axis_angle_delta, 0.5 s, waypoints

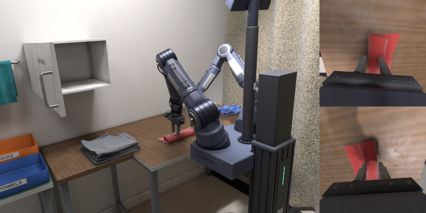R 447 -86 60, 13 0 -99, -99 0 -13, 36. L 446 75 62, 13 0 -99, 99 1 13, 36. Base. Camera -707 957 665, 80 -53 -28, -57 -82 -6

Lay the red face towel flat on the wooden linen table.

right position: 0.4 0.1 -3.9; rotation: 0.00 -0.99 -0.13 3.9
left position: 0.5 0.0 -3.9; rotation: 0.00 -0.97 -0.25 4.0
base: 0.0 0.0 0.0
